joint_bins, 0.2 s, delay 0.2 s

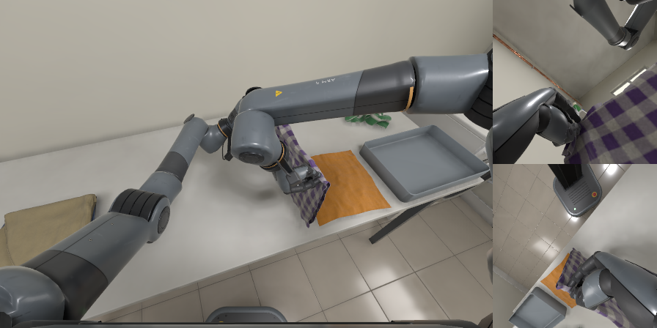R joints 92 48 -92 110 -103 104 152, 420 -167 1086, 30 -91 -28, -9 26 -96, 0, tips 16 46 121, 24 58 124, 6 58 124, -13 54 121. L joints 46 3 1 40 132 -71 -111, 674 -77 1083, 32 -94 -10, -3 9 -100, 0, tips 16 -45 121, 24 -58 125, 6 -57 124, -13 -52 121. Torso joints 756. Base. Head 0 52. Camera 126 -1 1504, 62 0 -78, 0 -100 0

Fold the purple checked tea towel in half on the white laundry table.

126 115 127 122 128 127 136 0 128 128 128 128 128 128 128 128 128 128 128 128 122 134 123 129 136 124 126 0 128 128 128 128 128 128 128 128 128 128 128 128 131 128 128 128 128 128
